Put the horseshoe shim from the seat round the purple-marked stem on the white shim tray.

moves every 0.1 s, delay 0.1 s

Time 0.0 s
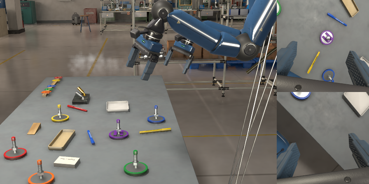C517 R541591652459590488419470551094e644553654 L496569547461592507450472582094e592547546

hold
B500500504
B501500515
B503499529
L500500499 B505499543
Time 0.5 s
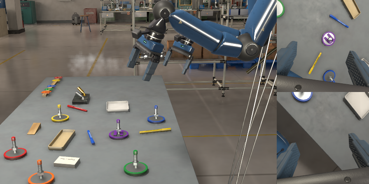C517 R539591648459590486417470547094e641553654 L498569541461592505446473579094e594547544

B506499555
B506499563
B507498569
B507498572
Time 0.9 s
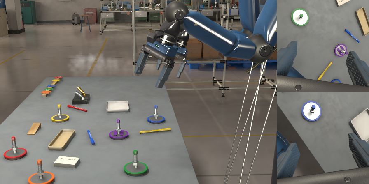C517 R529591627463590479410470531094e628553652 L509569514461592498432473568094e603547535

B507499571
B507499567
B506499561
B505499551
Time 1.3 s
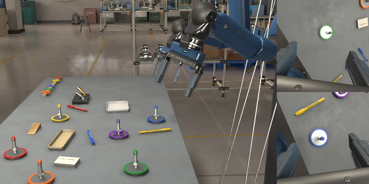C517 R523591603468590472405470512094e615553648 L527569488462592490420472553094e614547528

B504499538
B502499525
hold
hold
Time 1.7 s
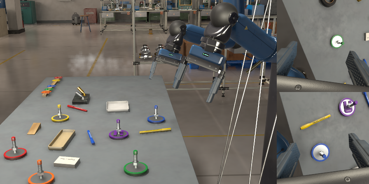C517 R523591593470590469405470504094e611553645 L535569479463592487416472546094e619547526

hold
hold
hold
hold
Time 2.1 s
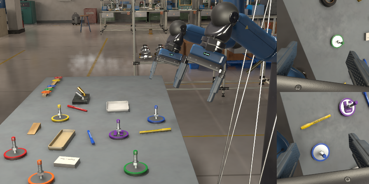C517 R523591593470590469405470504094e611553645 L535569479463592487416472546094e619547526

R500502500 L500502500
R500508500e500509500 L500508500e500509500
R501516501e500518500 L501516501e500518500
R500523500e500522500 L501523500e501522500
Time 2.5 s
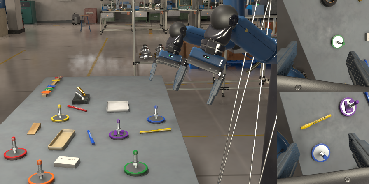C517 R523595593470590469405470504094e611557645 L535573479463592487416472546094e619551526

R500526500e501520500 L499526500e502521501
R500523500e501520500 L499523500e501520501
R500520500e500520500 L500520500e500520500
R500517500e499520500 L501517500e499520499
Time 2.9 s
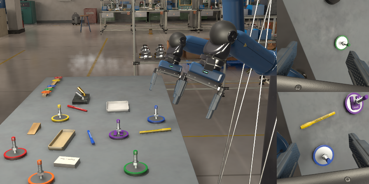C517 R523605593470590469405470504094e611566645 L535584479463592487416472546094e620560526

R500511500e499519499 L501512500e498518499
R500504500
hold
L500499500
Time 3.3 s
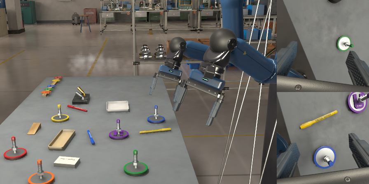C517 R523608593470590469405470504094e611571645 L535586479463592487416472546094e619565526

hold
hold
R491497495499500498500
R480494489497500497500
R468493482496500495500
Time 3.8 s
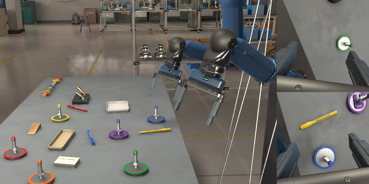C517 R520607592472590468404472504094e606571643 L535586479463592487416472546094e619564526

R460493477496499493500
R456495475496499493500
R456498476496499492500
R456503476496499492500
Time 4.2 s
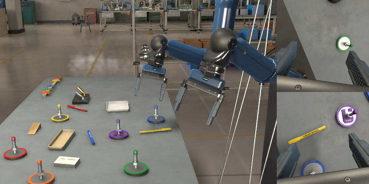C517 R502605582481591462402482505094e582571633 L535587479463592487416473546094e619564526

R457507477497499492500
R460513478498499492500
R463518480498499492500
R472518485499500494500
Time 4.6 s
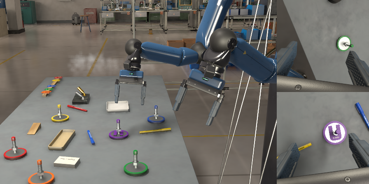C517 R484610572494590458400495503094e559563624 L535587479463592487416472546094e619564526

R483514490500500497500
R493507495500500499500
R499502499
hold
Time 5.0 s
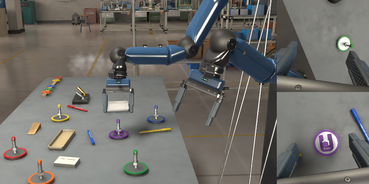C517 R477615568499590457400500503094e553559622 L535587479463592487416473546094e619564526

hold
R499511501500500500464
R498524501
R499533500
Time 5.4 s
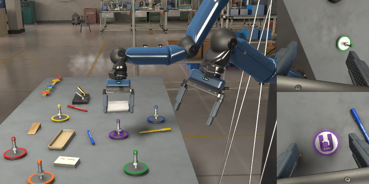C517 R477618569499590457400500503094e552559622 L535587479463592487416472546094e619564526

R500537500
R500532501
R500522501500500501500
R500514500
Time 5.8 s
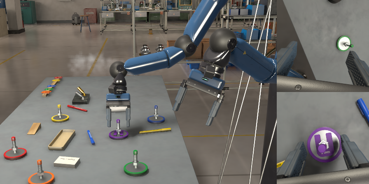C517 R477632569499590457400501503058e549557621 L535587479463592487416472546094e619564526

R500508500
R500503500
hold
hold
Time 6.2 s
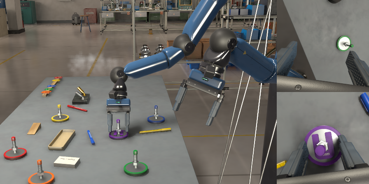C517 R477636569499590457400500503058e548556620 L535587479463592487416472546094e619564526

R500500500500500500460
R500500500500500500460
R500499500500500500460
R500499500500500500460
R501500500500500500460
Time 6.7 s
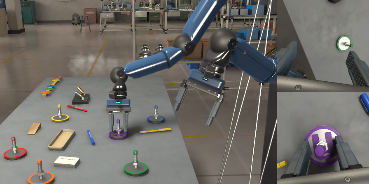C517 R477636569499590457400500503038e548556620 L535587479463592487416472546094e619564526

hold
hold
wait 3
R500499505
R500499509
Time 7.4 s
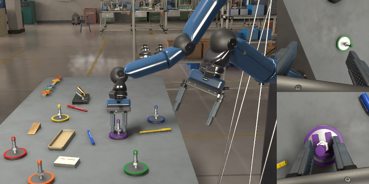C517 R477636569499590457400500503037e549557621 L535587479463592487416472546094e619564526

R500499512
R500499514
R501500516
R501499516
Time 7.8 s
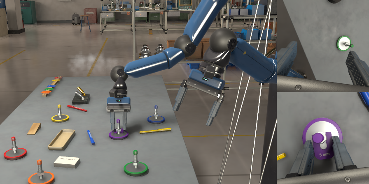C517 R477636574499590457400500503037e550558624 L535587479463592487416472546094e619564526

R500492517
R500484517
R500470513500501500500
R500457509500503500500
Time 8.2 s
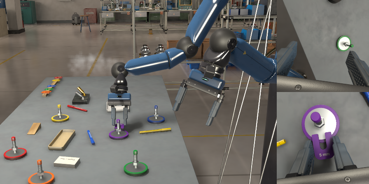C517 R477630582498590457400500504037e554561627 L535587479463592487416472546094e619564526

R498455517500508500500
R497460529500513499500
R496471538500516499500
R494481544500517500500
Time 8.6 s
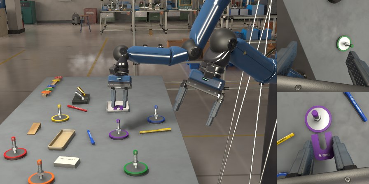C517 R476612591492590458402500518037e560564632 L535587479463592487416472546094e619564526

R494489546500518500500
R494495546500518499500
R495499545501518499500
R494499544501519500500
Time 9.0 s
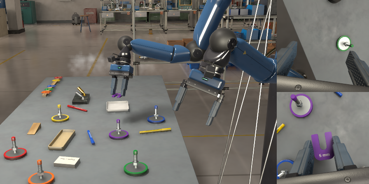C517 R474608611482590461410501544037e564566638 L535587479463592487416472546094e619564526

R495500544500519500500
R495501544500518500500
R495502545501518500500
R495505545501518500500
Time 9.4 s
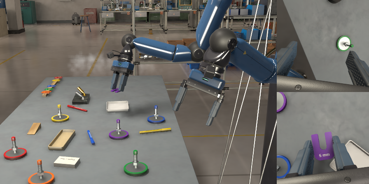C517 R472608631472590468426501567037e567567642 L535587479463592487416472546094e619564526

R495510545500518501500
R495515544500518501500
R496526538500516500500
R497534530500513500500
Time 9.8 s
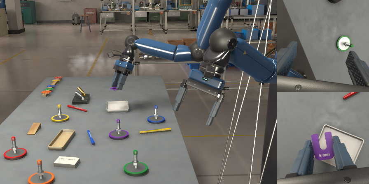C517 R470614650464590476447501584037e569567645 L535587479463592487416472546094e619564526

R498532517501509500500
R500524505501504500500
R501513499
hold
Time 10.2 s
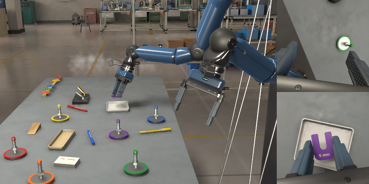C517 R470626657462590481456501590037e569567646 L535587479463592487416473546094e619564526

hold
hold
R500511500500501500500
R500521500
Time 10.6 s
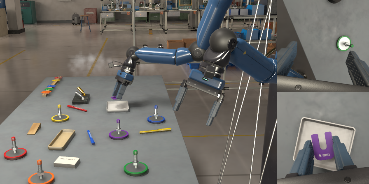C517 R470627656461590481456500590037e569567646 L535587479463592487416472546094e619564526

R500522500
R500518500
R500513500
R500508500
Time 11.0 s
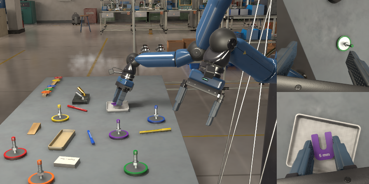C517 R470636656462590481457501590037e567567646 L535587479463592487416473546094e619564526

hold
hold
R500500500
hold
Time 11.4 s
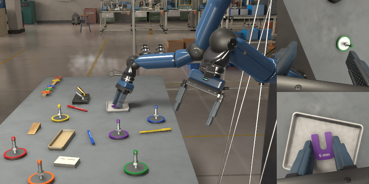C517 R470638656461590481457500590037e567567646 L535587479463592487416472546094e619564526

R500499500500500500515
hold
hold
hold
R500499500
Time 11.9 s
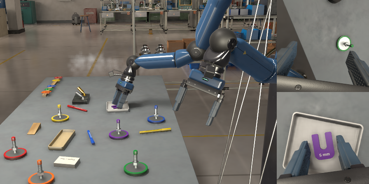C517 R470638656462590481457500590052e567567646 L535587479463592487416472546094e619564526

R501491500
R501482501501500500540
R504472502501500500540
R507465502500500499528
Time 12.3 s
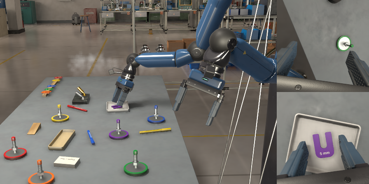C517 R470632657461590482457500590073e569568646 L535587479463592487416473546094e619564526

R510462505
R512464507500500499500
R512472506
R510481505
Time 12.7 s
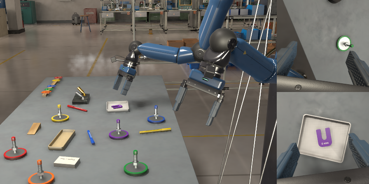C517 R474617659462591482457500590094e573569645 L535587479463592487416472546094e619564526

R506490503500500499500
hold
hold
hold
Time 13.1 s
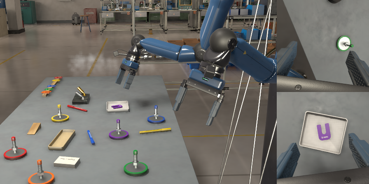C517 R477613660463591482457500590094e574569645 L535587479463592487416472546094e619564526

hold
hold
hold
hold
